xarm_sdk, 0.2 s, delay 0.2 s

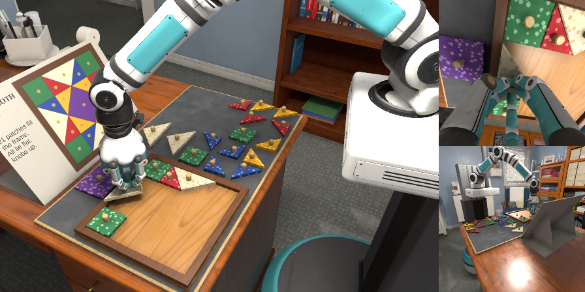R 637 229 82, 0 0 -100, -62 79 0, 8, tips 0 -12 146, 11 -3 147, 7 10 146, -8 10 146, -12 -4 147. Base. Camera 241 770 704, 23 -74 -63, -95 -30 1
arm.set_servo_cartesian([636.7, 228.8, 82.4, -179.9, -0.3, -141.7])
arm.set_gripper_position(45)
arm.move_thumb(0.0, -11.7, 145.7)
arm.move_index(10.7, -3.4, 146.9)
arm.move_middle(7.1, 9.6, 146.4)
arm.move_ring(-7.8, 10.4, 146.4)
arm.move_little(-12.0, -3.9, 146.8)
base.move(0.0, 0.0, 0.0)

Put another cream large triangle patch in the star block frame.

arm.set_servo_cartesian([636.7, 229.3, 76.2, -180.1, 0.0, -141.8])
arm.set_gripper_position(0)
arm.move_thumb(0.0, -0.2, 138.5)
arm.move_index(-7.3, 3.6, 134.8)
arm.move_middle(-5.0, -5.9, 134.4)
arm.move_ring(3.6, -5.3, 134.3)
arm.move_little(6.0, 4.1, 134.8)
base.move(0.2, 0.1, 0.0)
